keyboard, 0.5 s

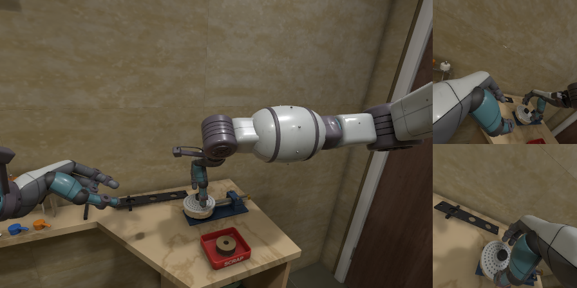R -27 382 617, 0 100 0, -20 0 98, 76, tips 19 7 153, 34 103 155, 9 104 155. L -218 281 432, 78 50 38, 42 4 -91, 29, tips 22 -24 153, 22 -92 155, 8 -54 93. Base. Camera 476, 2 33 94, 100 -6 0

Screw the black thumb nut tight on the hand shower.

R> d18 r47 i8 j6 x5 thumb 1 2 1 L> x1
